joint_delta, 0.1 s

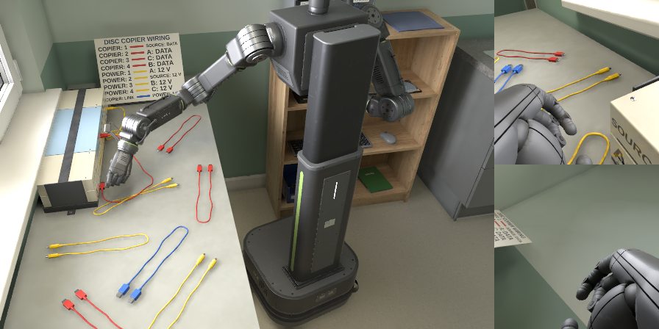R joints -44 7 -6 129 -54 22 42, 337 -104 936, 83 27 -49, 37 40 84, 12, tips 14 22 90, 14 57 91, 5 36 62, -8 33 56, -18 33 50. L joints 42 21 110 94 -49 -47 50, 55 734 884, 18 50 -85, 94 -34 0, 13, tips 14 -21 90, 14 -57 91, 5 -37 62, -8 -34 56, -18 -33 50. Torso joints 783. Base. Camera -1084 809 1783, 71 -35 -62, -44 -90 1

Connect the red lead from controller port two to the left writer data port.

R500500500500500500500501t500500500i500500499m500500500r500500500l500500500 L497502503489497506506499t500498500i500502500m500500500r500501500l500500499 B500500500
